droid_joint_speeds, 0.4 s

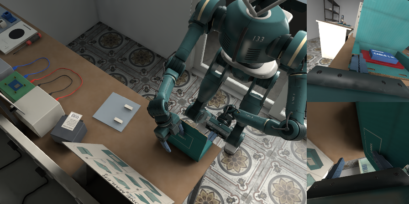R joints 65 -4 -27 50 47 -102 -57, 591 -1 124, -5 39 -92, -100 1 6, 85. L joints 57 28 -118 107 -39 -95 -63, 466 92 22, 100 -1 -6, -1 -100 1, 2. Torso joints 326. Base. Camera 1058 285 1193, -44 -37 -82, -63 78 -2

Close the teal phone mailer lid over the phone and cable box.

[-0.29, 0.06, 0.02, 0.26, 0.07, -0.20, 0.16, 0.22, 0.00, 0.00, 0.00, 0.00, 0.00, 0.00, 0.00, 1.00, 0.000, 0.000, 0.000, 0.000]
